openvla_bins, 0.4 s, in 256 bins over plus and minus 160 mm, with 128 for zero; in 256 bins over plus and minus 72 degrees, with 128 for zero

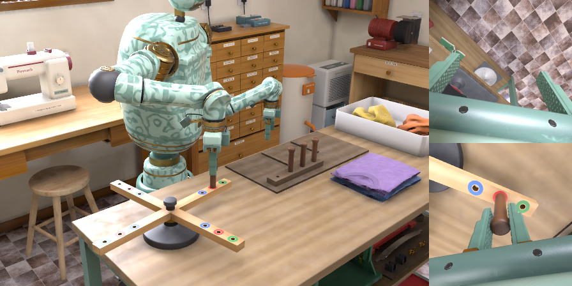R -3 74 1392, -1 93 36, 9 -35 93, 22. L 248 -49 2177, 0 92 40, 26 -38 89, 110. Base. Camera 1552, 0 -92 -40

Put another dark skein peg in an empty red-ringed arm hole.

128 130 130 128 128 128 107 128 128 128 128 128 128 255 128 128 128
